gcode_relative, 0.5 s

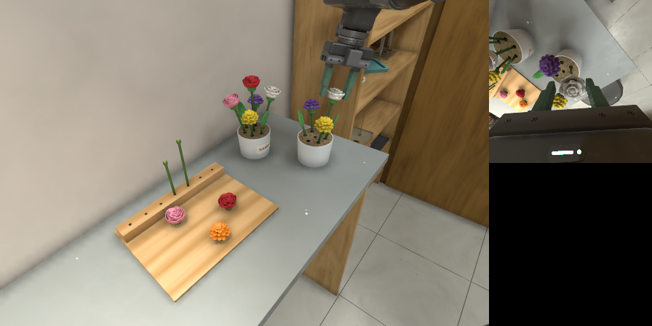R 702 -1 186, -11 26 -96, -15 -96 -24, 52. Camera 73 385 541, 76 -16 -63, -26 -96 -6

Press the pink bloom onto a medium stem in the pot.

G91 G1 X-5.2 Y22.2 Z53.7 A-1.3 B-0.5 C1.0 S52.4
